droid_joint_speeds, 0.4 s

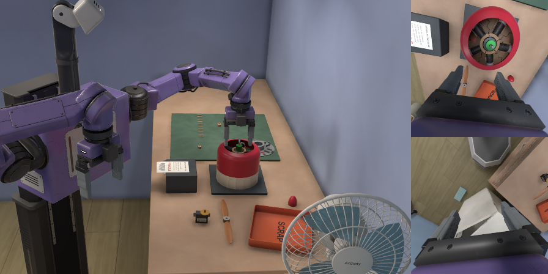R joints 152 53 62 116 -7 -121 98, 374 -199 1138, 0 0 -100, 0 100 0, 94. L joints 81 95 114 119 -36 -129 20, 382 426 998, 0 -1 -100, 77 63 0, 72. Torso joints 701. Base. Camera 1163 -920 1803, -50 74 -45, 82 58 3

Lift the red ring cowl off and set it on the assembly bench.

[0.00, 0.00, 0.00, 0.00, 0.00, 0.00, 0.00, 0.00, 0.07, 0.21, -0.11, -0.06, -0.05, 0.05, -0.30, 0.23, 0.000, 0.000, 0.000, 0.000]
